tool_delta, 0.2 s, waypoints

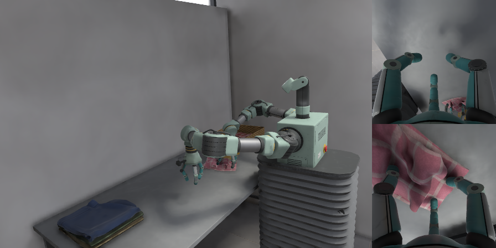R 233 695 1655, -3 100 1, 95 3 -32, 87, tips 0 -83 147, 31 18 146, -31 18 146. L -10 598 1269, 0 100 0, -95 0 32, 56, tips 0 36 147, 31 -18 146, -31 -18 147. Base. Camera 1492, -2 24 97, 100 8 0

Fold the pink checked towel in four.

R500499488500500500501t500499500i499501501m500500500 L500500500i500500500m500500500 B500500500
